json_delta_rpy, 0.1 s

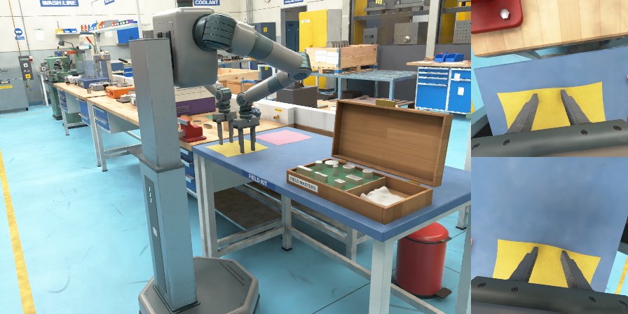R 372 91 14, 0 0 -100, -100 -4 0, 55. L 369 307 14, 0 0 -100, 100 3 0, 55. Base. Camera -630 -1523 566, 48 83 -30, 86 -51 -5

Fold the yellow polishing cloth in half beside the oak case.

{"right": {"position": {"x": 0.0, "y": -0.1, "z": -0.9}, "grip": 0.36}, "left": {"position": {"x": 0.1, "y": -0.1, "z": -0.6}, "grip": 0.36}}
